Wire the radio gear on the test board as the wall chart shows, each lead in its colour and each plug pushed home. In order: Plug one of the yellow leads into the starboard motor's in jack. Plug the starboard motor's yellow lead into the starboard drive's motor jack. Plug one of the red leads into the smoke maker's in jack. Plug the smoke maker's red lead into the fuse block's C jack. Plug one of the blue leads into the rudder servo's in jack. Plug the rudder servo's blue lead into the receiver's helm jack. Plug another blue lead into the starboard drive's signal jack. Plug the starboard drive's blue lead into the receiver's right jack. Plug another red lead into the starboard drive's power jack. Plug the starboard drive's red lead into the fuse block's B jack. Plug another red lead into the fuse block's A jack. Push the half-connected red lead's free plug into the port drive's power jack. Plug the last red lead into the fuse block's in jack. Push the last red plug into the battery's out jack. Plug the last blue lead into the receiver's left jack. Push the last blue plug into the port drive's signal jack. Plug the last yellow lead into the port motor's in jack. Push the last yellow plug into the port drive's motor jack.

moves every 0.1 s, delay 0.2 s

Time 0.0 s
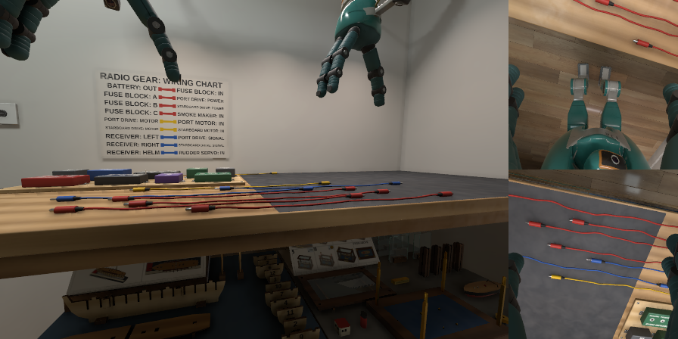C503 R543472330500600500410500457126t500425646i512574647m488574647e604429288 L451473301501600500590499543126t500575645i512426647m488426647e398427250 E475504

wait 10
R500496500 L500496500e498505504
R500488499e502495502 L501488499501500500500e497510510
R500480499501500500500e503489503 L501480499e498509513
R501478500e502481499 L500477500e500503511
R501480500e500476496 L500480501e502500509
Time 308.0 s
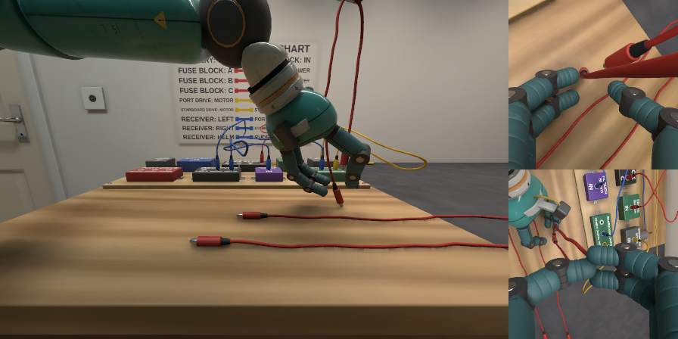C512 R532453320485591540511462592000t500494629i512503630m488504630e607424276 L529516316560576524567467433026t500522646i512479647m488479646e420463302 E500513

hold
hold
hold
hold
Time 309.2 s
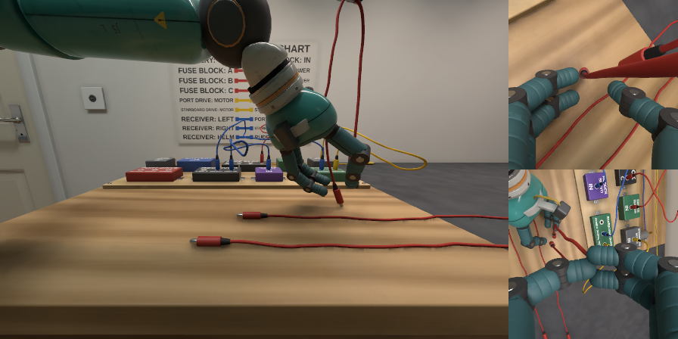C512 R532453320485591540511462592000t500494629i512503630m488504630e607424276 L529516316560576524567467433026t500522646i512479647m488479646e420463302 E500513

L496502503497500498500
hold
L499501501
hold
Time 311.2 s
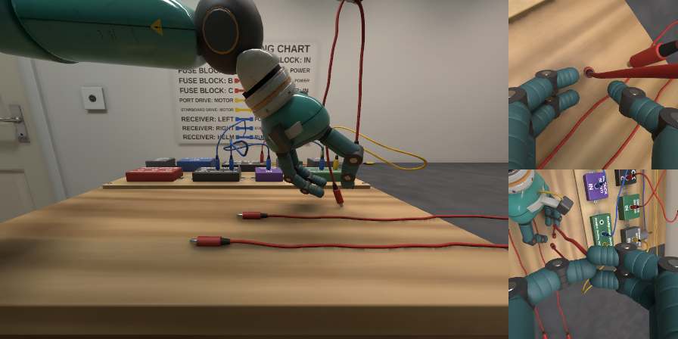C512 R532453320485591540511462592000t500494629i512503630m488504630e607424276 L528516317562576522567465434026t500522646i512479647m488479646e418464302 E500513

L505505503
L506507503
L505507503
L504507502
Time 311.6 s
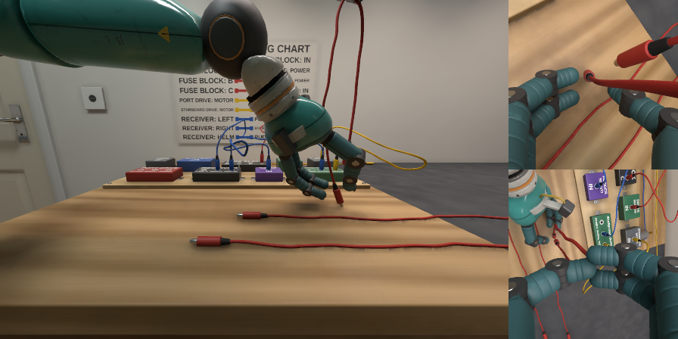C512 R532453320485591540511462592000t500494629i512503630m488504630e607424276 L530518317562576522566464434026t500522646i512479647m488479646e420465302 E500513

L503507500
hold
hold
L500500501
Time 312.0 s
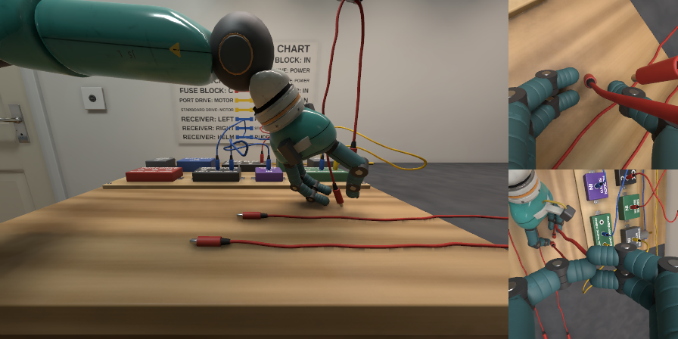C512 R532453320485591540511462592000t500494629i512503630m488504630e607424276 L531521318562576522566465434026t500522646i512479647m488479646e422467303 E500513

Lt500494500i500506500m500505500
hold
Lt500494500i500506500
Lt500494500i500506500m500505500
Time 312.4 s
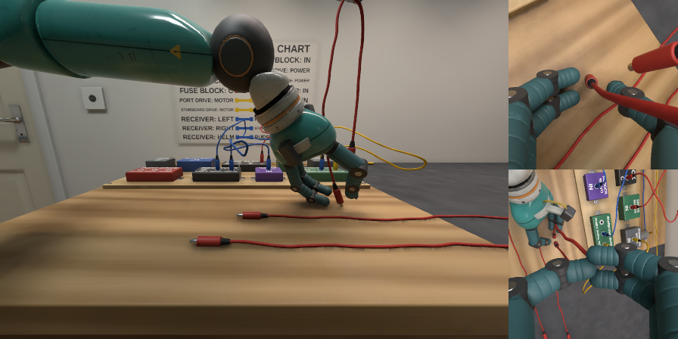C512 R532453320485591540511462592000t500494629i512503630m488504630e607424276 L532521318562576522567465434021t500520646i512481647m488481647e422467303 E500513

Lt500494500i500506500m500505500
Lt500494500i500506500m500505500
Lt500494500i500506500m500505500
Lt500499499i500501499m500505500
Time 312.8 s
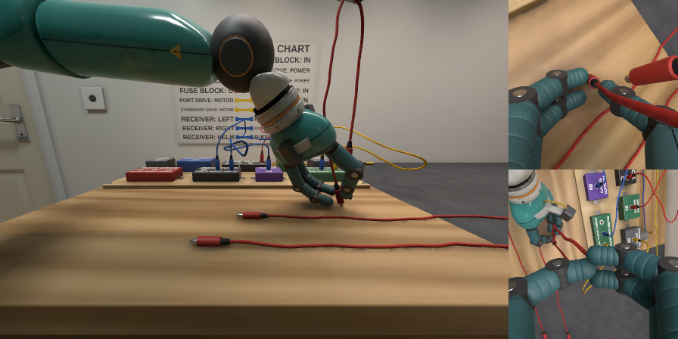C512 R532453320485591540511462592000t500494629i512503630m488504630e607424276 L532521318562576522567465434008t500512646i512488647m488487647e422467303 E500513

Lt500500499m500505500
Lm500505500
Lt500497499i500504499m500501500
Lt500492497i500507498m500502498
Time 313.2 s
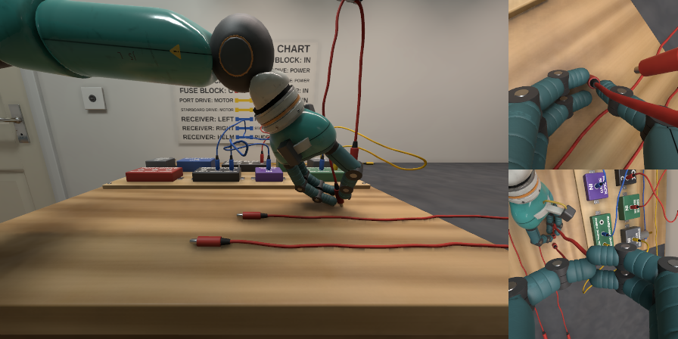C512 R532453320485591540511462592000t500494629i512503630m488504630e607424276 L532521318562576522567465434004t500512646i512488647m488492647e422467303 E500513

Lt500489496i500510497m500505497
Lt500489495i500511496
Lt500491496m500504498
Li500513495
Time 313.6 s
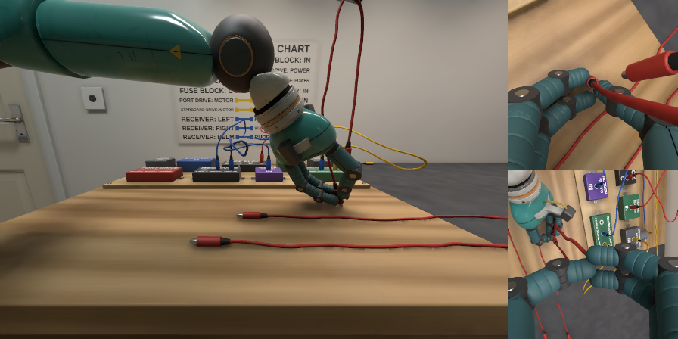C512 R532453320485591540511462592000t500494629i512503630m488504630e607424276 L532521318562576522567465434000t500508645i512488647m488496645e422467303 E500513

hold
hold
hold
hold
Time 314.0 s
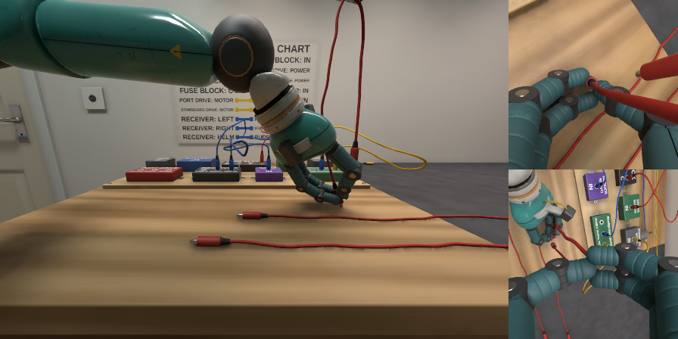C512 R532453320485591540511462592000t500494629i512503630m488504630e607424276 L532521318562576522567465434000t500508645i512488647m488498644e422467303 E500513

hold
hold
hold
hold
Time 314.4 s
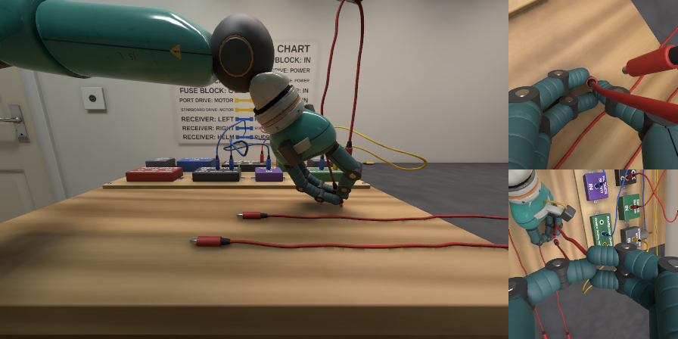C512 R532453320485591540511462592000t500494629i512503630m488504630e607424276 L532521318562576522567465434000t500508645i512488647m488498644e422467303 E500513

hold
R515494498499506502500 L500487500500500501500
R529488496498512505500 L500473500500499502500
R533483494498513506500 L501468501500498503500e504473500
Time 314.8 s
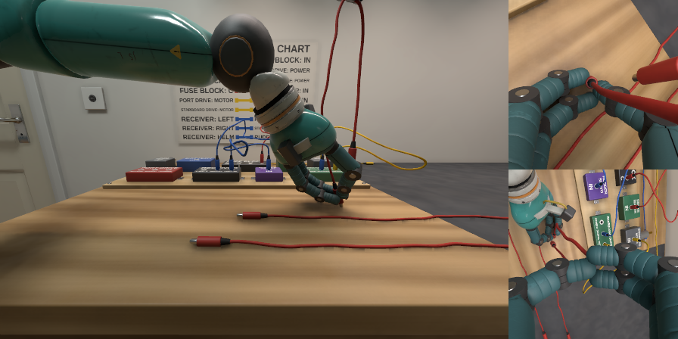C512 R532453320485591539512462592000t500494629i512503630m488504630e607424276 L531521318561576522567465434000t500508645i512488647m488498644e422467303 E500513

R531480495498513506500 L500469502500497504500e508472500
R527477496498513506500e511498483 L499469504500497505500e508473499
R524477497498513505500 L499469504500497506500
R521476496498514505500 L500468504500497506500
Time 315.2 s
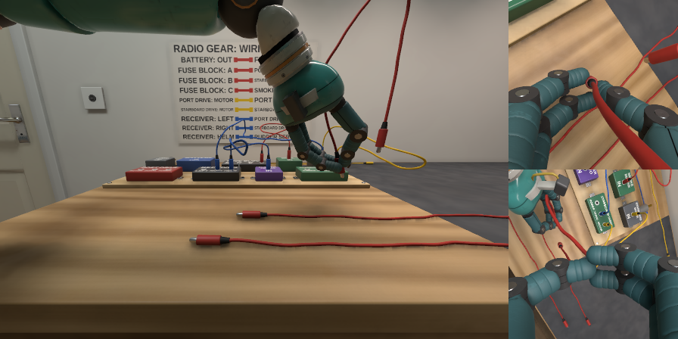C513 R549450320486591540535467588000t500494629i512503630m488504630e616429269 L534511321557579523569468435000t500508645i512488647m488498644e425461307 E500513

R519479497498514505500 L500470504499497506500
R516481498498513505500 L500472507500497505500
R512485501498513506500 L499476510500497505500
R508491506498513506500 L497483516500496506500
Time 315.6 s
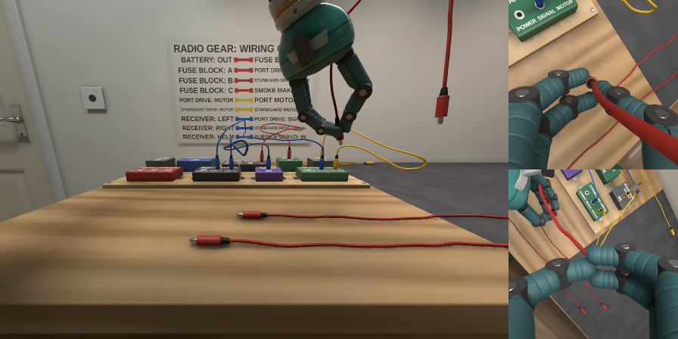C513 R558440318486591540555473579000t500494629i512503630m488504630e619428264 L533498323549583525575474439000t500508645i512488647m488498644e430451306 E500513

R505498511498513505500 L496489522500496506500
R501505515498513505500 L495496528500497505500t500493497i500514494
R497509516499513505500 L495500530500497505500
R495514514499513505500 L495504528500497505500
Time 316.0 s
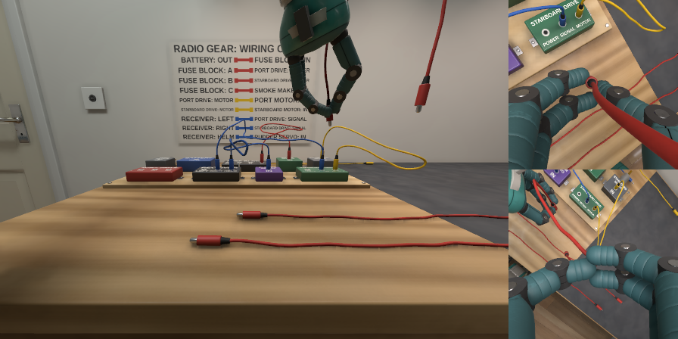C513 R561437322486591540571482568000t500494629i512503630m488504630e618427264 L532491332541587527580480443000t500508645i512488647m488498644e434445305 E500513

R493519510498513506500 L496507524500497505500
R492526505498513506500 L497515519500496506500
R491532501499513506500e506506497 L498522515500496505500
R490536498499513506500e507506495 L499526511500497505500
